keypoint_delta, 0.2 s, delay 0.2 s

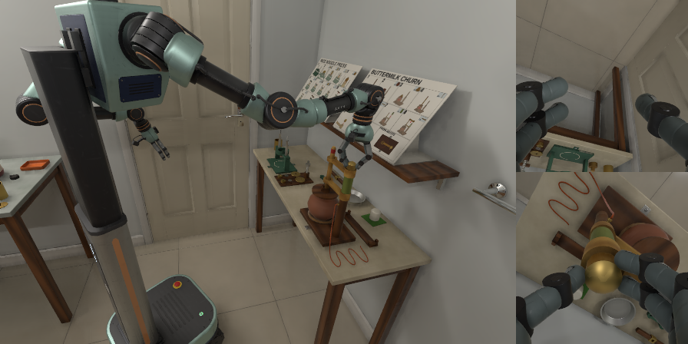R 344 402 812, -1 100 -1, -81 0 59, 23, tips 0 -21 145, 12 18 147, -12 20 147. L -447 529 1125, 29 93 23, -64 1 77, 54, tips 0 36 146, 12 -35 146, -12 -35 147. Base. Camera 758, 1 48 88, 100 -3 0

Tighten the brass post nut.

R500501500484499508516499490t500534481i500476488m500474488 L500500500t500500500i500500500m500500500 B500500500
